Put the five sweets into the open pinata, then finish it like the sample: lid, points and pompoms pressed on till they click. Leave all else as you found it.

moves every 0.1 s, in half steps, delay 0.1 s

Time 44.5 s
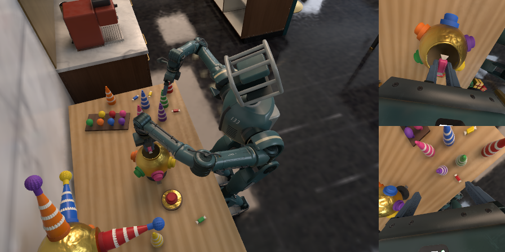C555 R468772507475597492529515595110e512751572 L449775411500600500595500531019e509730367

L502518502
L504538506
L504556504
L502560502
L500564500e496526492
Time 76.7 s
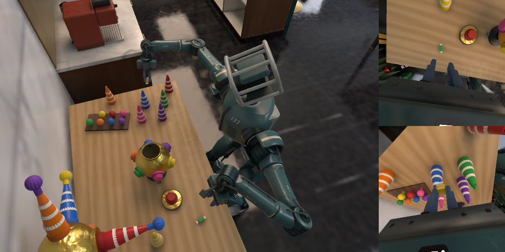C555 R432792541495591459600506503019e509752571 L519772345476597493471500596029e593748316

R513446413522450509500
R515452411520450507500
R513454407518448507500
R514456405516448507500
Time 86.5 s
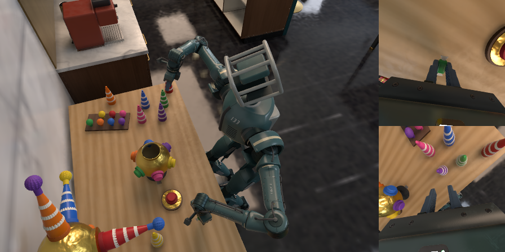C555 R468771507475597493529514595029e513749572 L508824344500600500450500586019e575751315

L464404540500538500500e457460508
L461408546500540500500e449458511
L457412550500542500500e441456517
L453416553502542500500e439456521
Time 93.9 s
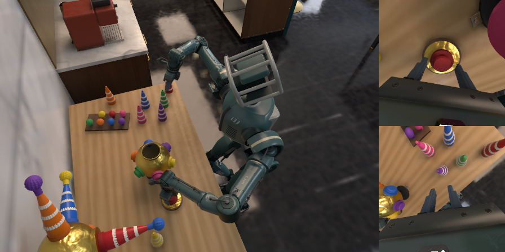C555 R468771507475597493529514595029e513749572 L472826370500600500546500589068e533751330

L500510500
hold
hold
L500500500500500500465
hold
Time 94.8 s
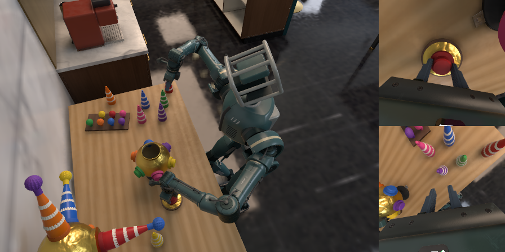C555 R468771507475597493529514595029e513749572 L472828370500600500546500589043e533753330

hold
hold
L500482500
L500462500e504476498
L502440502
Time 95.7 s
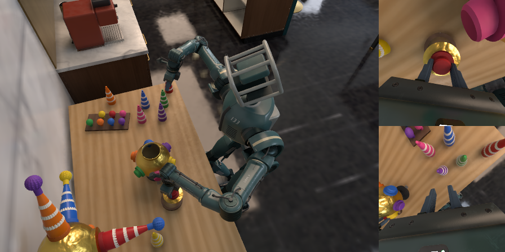C555 R468771507475597493529514595029e513749572 L476810372502600495548503588041e535745329

L550406537469526480500e472432540
L542402542471526480500e467434550
L529400546477526481500e469434556
L511398549485528483500e476420565
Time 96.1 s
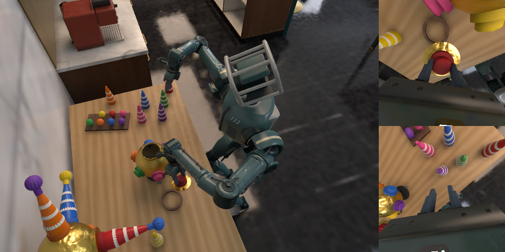C555 R468771507475597493529514595029e513749572 L486791380511596474564513576041e530732337

L495398550493528486500e488408573
L477404553499526488500e493410580
L459412556505526490500e493428582
L437428556512526495500e484456577
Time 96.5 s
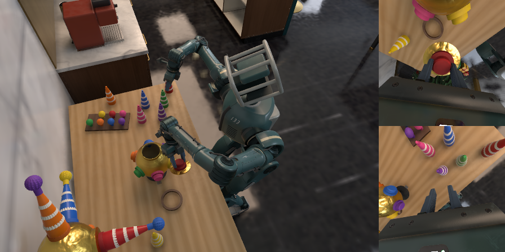C555 R468771507475597493529514595029e513749572 L484770391515593467578509561041e526715351

L419446557518526499500e470488568
L405470557524526503500e459516558
L397494556530528508500e455534548
L399518550533526512500e458542534
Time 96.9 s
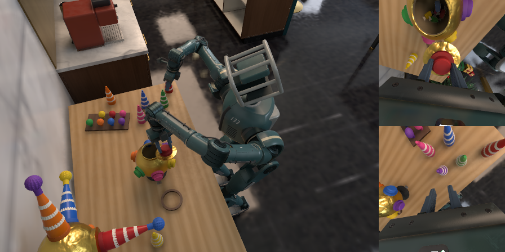C555 R468771507475597493529514595029e513749572 L467760403511597478589500546041e520710366

L411530543533524514500
L436532528525516511500
L461524516518510509500
L482514507
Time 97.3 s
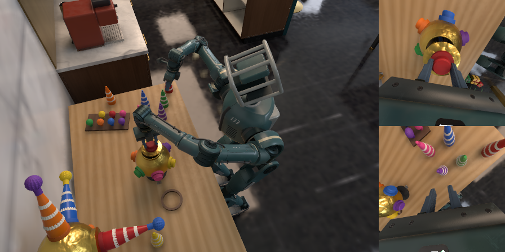C555 R468771507475597493529514595029e513749572 L451765410502600497595499533041e513719372

L494506502504502502500
hold
hold
L502504500
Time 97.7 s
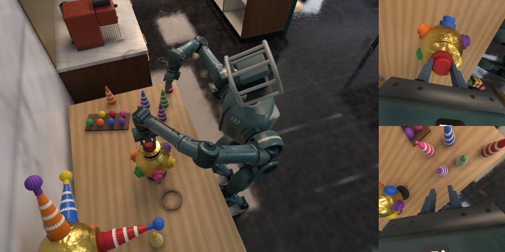C555 R468771507475597493529514595029e513749572 L450766411500600500595500531042e512720371

L502510500
L502518502500500502500
L502522502
L502524500
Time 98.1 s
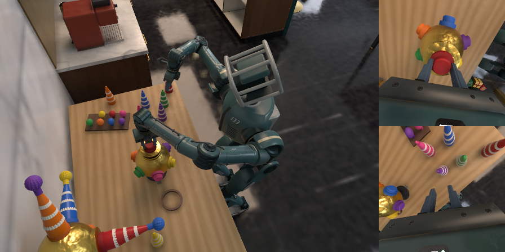C555 R468771507475597493529514595029e513749572 L450769411499600500595501531042e512721370

L500522500
L500522500
L500520502
L500520500
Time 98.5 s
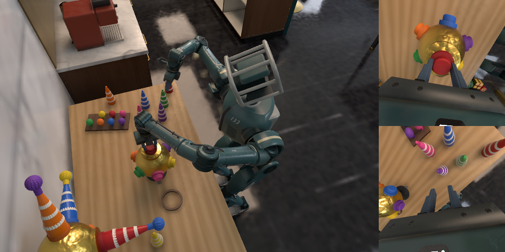C555 R468771507475597493529514595029e513749572 L450773411499600500595501531042e512723369

L500524500
L500522498e502502496
L500528498
L502532498
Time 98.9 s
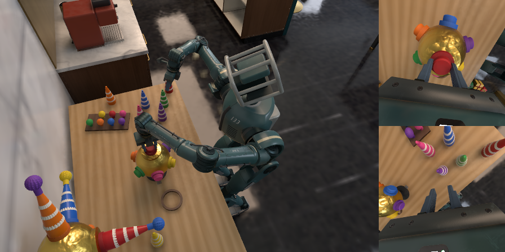C555 R468771507475597493529514595029e513749572 L450775412499600501595501531042e512724368

L502536498
hold
hold
L502526498
L502518500500500498500
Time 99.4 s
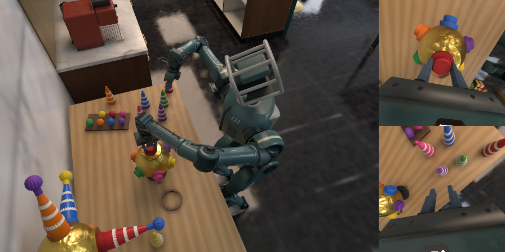C555 R468771507475597493529514595029e513749572 L450775412498600500595502531042e512723368

L502510500
L500504500500500500500
L500500500
L500498500
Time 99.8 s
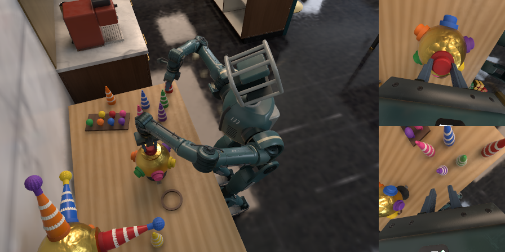C555 R468771507475597493529514595029e513749572 L450775412498600500595502531042e512723368

hold
hold
hold
L500498500500500500516
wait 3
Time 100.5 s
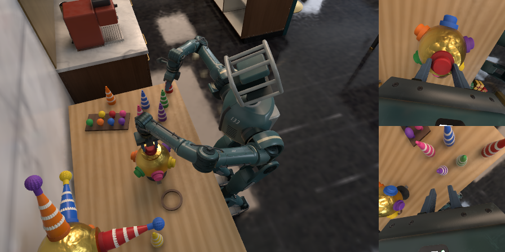C555 R468771507475597493529514595029e513749572 L450775412498600500595502531054e512723368

L500496500
L500484500
L500466500
L502452500
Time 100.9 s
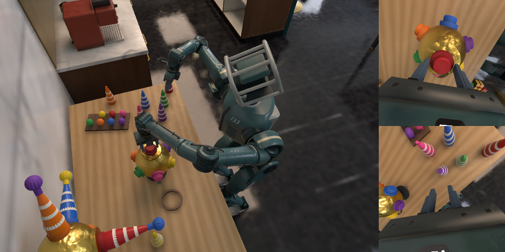C555 R468771507475597493529514595029e513749572 L450773411498600500595502531058e512723368

L504448496500500500516
L509468478e515482487
L515492457504498500500e522490457
L524516433514490503500e537506414
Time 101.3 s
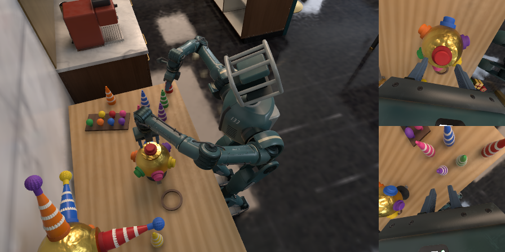C555 R468771507475597493529514595029e513749572 L451764410498600500595502531071e514719368

L531530418526482507500e555520383
L537536412533476510500
L539534414535474510500
L539532414535472510500
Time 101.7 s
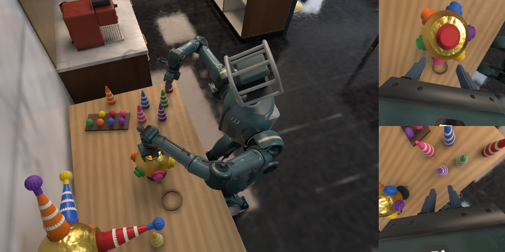C555 R468771507475597493529514595029e513749572 L457769394492599515591501542074e525723347

L539530414533472510500e596546405
L539530410529472510500
L539530410527472510500
L539532410523470511500
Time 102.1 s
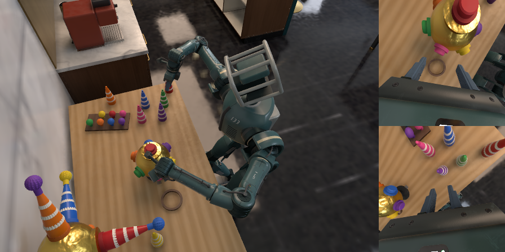C555 R468771507475597493529514595029e513749572 L465775376479591535581496559074e544733327

L537532408521470513500
L535534408519472513500
L531538406515472513500e593536479
L527542405513470515500
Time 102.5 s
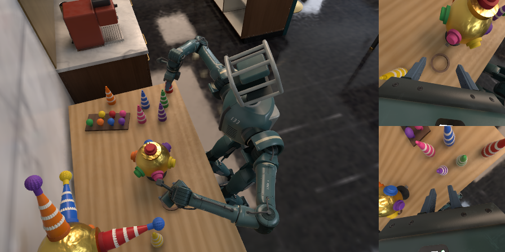C555 R468771507475597493529514595029e513749572 L473782357463582543568492573074e566744317

L523544407511468517500
L519552407509468519500
L511558407507468520500
L501566410505468524500
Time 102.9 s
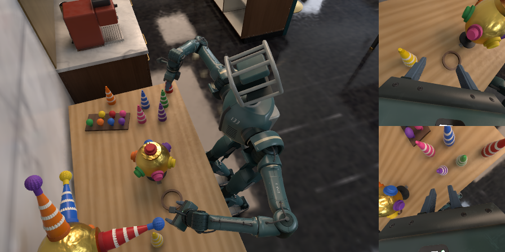C555 R468771507475597493529514595029e513749572 L478792338444573540551492586074e583751315

L493570419503468524500
L482570431501468526500
L477564445501472524500
L476548465499478518500
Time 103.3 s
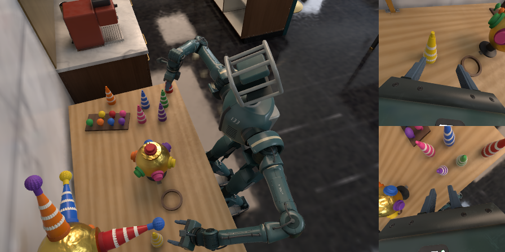C555 R468771507475597493529514595029e513749572 L477805321425561527531497595074e590755316

L481530481497486512500
L488514493
L496506498500498502500
hold
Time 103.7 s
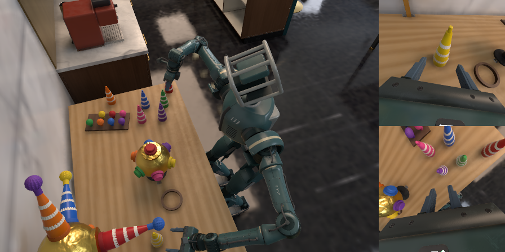C555 R468771507475597493529514595029e513749572 L473813316417553518521500598074e588757315

hold
hold
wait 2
L502498502
hold
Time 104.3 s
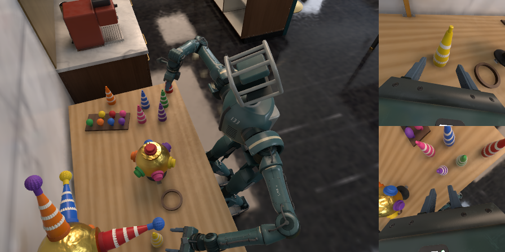C555 R468771507475597493529514595029e513749572 L473813316417553518521500598074e588757315

L500500500
hold
hold
L490504501
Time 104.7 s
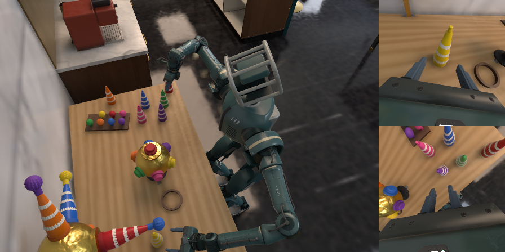C555 R468771507475597493529514595029e513749572 L473813316417553518521500598074e588757315

L478510505
L461520508
L451528509e444502497
L447532511e436506500
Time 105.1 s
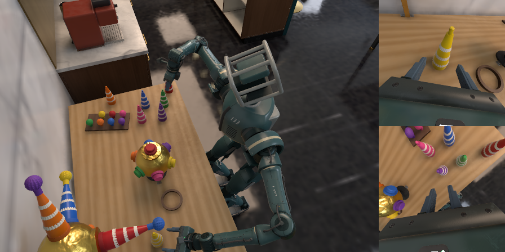C555 R468771507475597493529514595029e513749572 L467816317417553518521500598074e583758315

L445530511e442520505
L449532511e450532507
L455532509e455530507
L467522508e468526506
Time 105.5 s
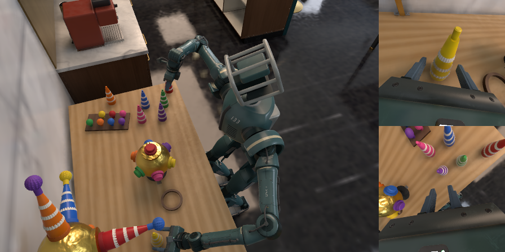C555 R468771507475597493529514595029e513748572 L456822319417553518521500598074e571762316

L480512505e482516505
L492504502
L496502500
hold
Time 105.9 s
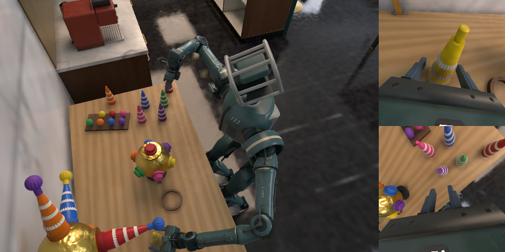C555 R468771507475597493529514595029e513748572 L452825320417553518521500598074e566765317

L500500500500500500469
hold
hold
hold
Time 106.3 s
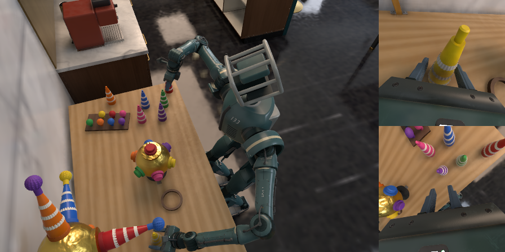C555 R468771507475597493529514595029e513749572 L452825320417553518521500598059e566765317

hold
hold
hold
hold
L500482500500500500497
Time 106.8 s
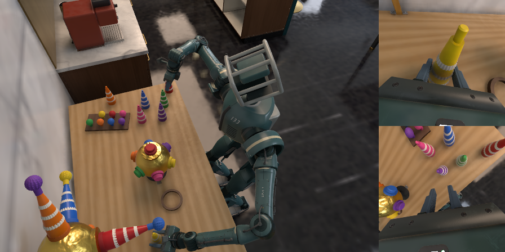C555 R468771507475597493529514595029e513749572 L452825320417553518521500598046e566765317

L502464500
L504448508498502500500
L507448520496506502500
L516450543490520505500
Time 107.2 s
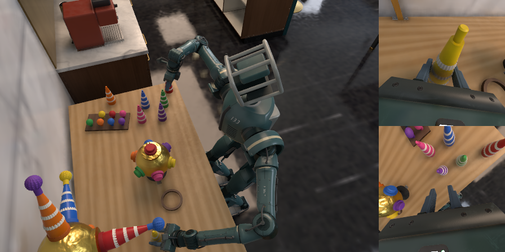C555 R468771507475597493529514595029e513749572 L453817321417553518522501598046e568761316

L527458562480534507500
L530466568473542510500
L530472566471544514500
L534482562471544516500
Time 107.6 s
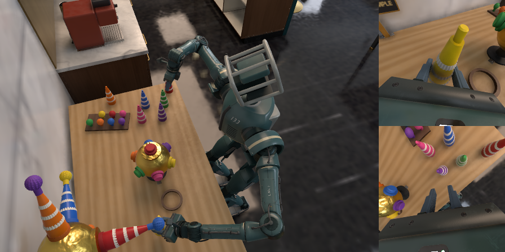C555 R468771507475597493529514595029e513749572 L458809333420552529543517588046e573758315

L534484562471544518500
L537486560471544518500
L537488558471542520500e520498499
L539490558471542522500e520494499
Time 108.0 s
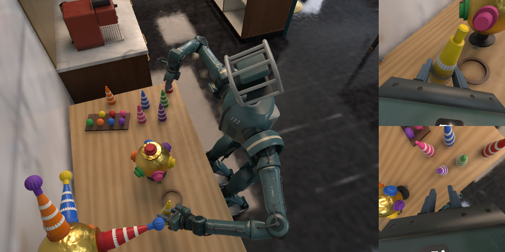C555 R468771507475597493529514595029e513749572 L465806346425550543564541565046e579760315

L541490558471540522500
L543494559471540522500
L543498557471540524500
L541498554470540526500
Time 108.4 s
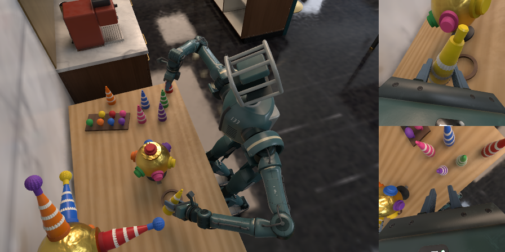C555 R468771507475597493529514595029e513749572 L474804358431548553570563534046e583759315

L541498556470538526500
L541500556470538526500
L541502556470538526500
L539504554470538526500
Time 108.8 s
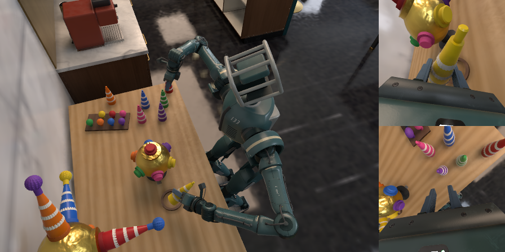C555 R468771507475597493529514595029e513749572 L482804370437548561561579500046e586759315

L539504556470538528500
L537504556470538528500
L533504558470538528500
L531504560470538526500
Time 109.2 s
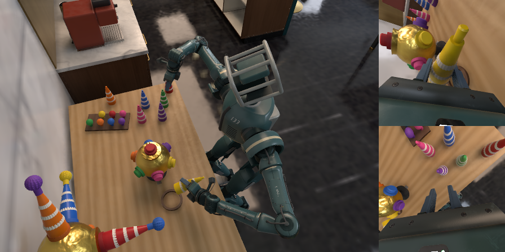C555 R468771507475597493529514595029e513749572 L490805381445551566540586468046e588759315

L527504562472538526500
L523502561472538526500
L519502561472538526500
L513500559475538525500e450502501
